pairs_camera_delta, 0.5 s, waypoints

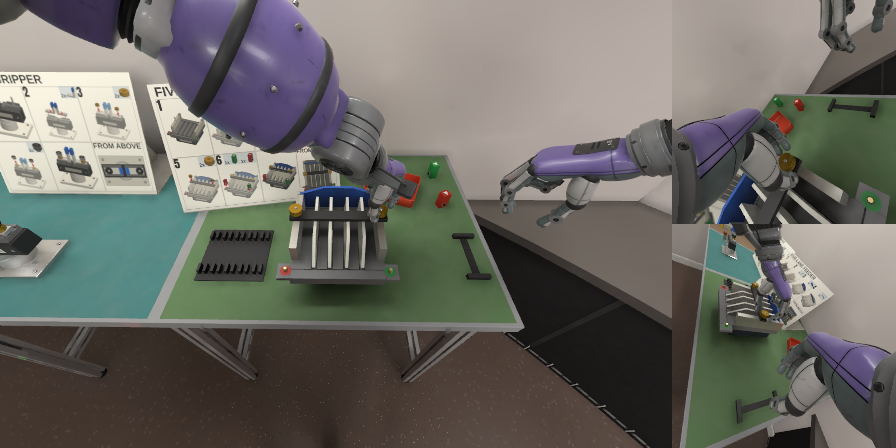R 311 -20 417, 0 64 76, -76 -50 42, 35, tips 15 21 125, 24 72 125, 6 72 125, -10 40 66. L 87 -30 490, 0 64 76, -58 62 -52, 34, tips 15 -22 125, 24 -71 125, 6 -71 125, -10 -40 66. Base. Head 0 50. Camera 503, 0 -64 -76

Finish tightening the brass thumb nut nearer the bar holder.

R: position x=+0 y=+0 z=+0 grip=+1 thumb thumb_x=+0 thumb_y=+0 thumb_z=+0 ring ring_x=+0 ring_y=+0 ring_z=+0 | L: position x=-1 y=+0 z=+1 grip=-12 thumb thumb_x=+0 thumb_y=-7 thumb_z=+0 index index_x=+0 index_y=+4 index_z=+1 middle middle_x=+0 middle_y=+5 middle_z=+0 ring ring_x=+0 ring_y=+0 ring_z=+0 | base forward=+0 left=+0 turn_left=+0.0
